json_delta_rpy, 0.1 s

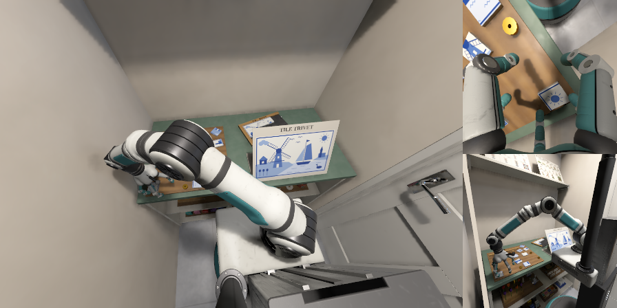R 368 493 54, -1 -21 -98, 5 98 -21, 115, tips 0 -65 147, 62 -20 146, 39 53 146, -39 53 146, -62 -20 146. Base. Head -8 56. Camera 12 181 777, 55 -8 -83, -13 -99 0

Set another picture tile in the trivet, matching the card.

{"arm": {"position": {"x": -0.6, "y": -0.1, "z": -4.5}}}
